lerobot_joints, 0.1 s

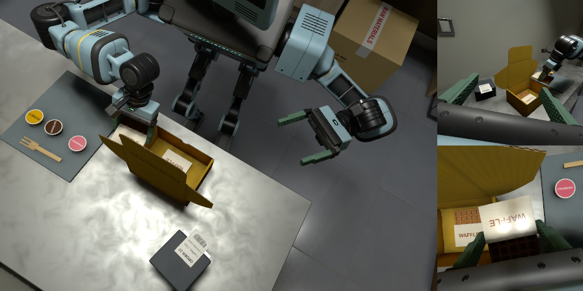R joints 132 29 -77 110 -100 100 78, 532 -102 921, 36 -2 -93, -1 -100 2, 89. L joints 40 63 35 133 -72 51 -22, 447 300 1079, 67 -74 -7, -73 -65 -22, 110. Torso joints 265. Base. Camera 835 169 1752, -41 -4 -91, -38 92 13
{"right_j1.pos": 132.2, "right_j2.pos": 29.3, "right_j3.pos": -77.5, "right_j4.pos": 109.8, "right_j5.pos": -100.3, "right_j6.pos": 100.2, "right_j7.pos": 78.4, "right_grip.pos": 81, "left_j1.pos": 39.9, "left_j2.pos": 63.4, "left_j3.pos": 34.9, "left_j4.pos": 132.8, "left_j5.pos": -71.7, "left_j6.pos": 51.0, "left_j7.pos": -21.6, "left_grip.pos": 100, "t1.pos": 264.9, "forward.pos": 0.0, "left.pos": 0.0, "turn_left.pos": 0.0}

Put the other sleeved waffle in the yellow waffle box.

{"right_j1.pos": 132.5, "right_j2.pos": 20.3, "right_j3.pos": -78.5, "right_j4.pos": 103.0, "right_j5.pos": -102.0, "right_j6.pos": 100.8, "right_j7.pos": 83.5, "right_grip.pos": 80, "left_j1.pos": 39.9, "left_j2.pos": 63.3, "left_j3.pos": 34.9, "left_j4.pos": 132.8, "left_j5.pos": -71.7, "left_j6.pos": 51.1, "left_j7.pos": -21.6, "left_grip.pos": 100, "t1.pos": 265.0, "forward.pos": -0.1, "left.pos": 0.0, "turn_left.pos": 0.0}
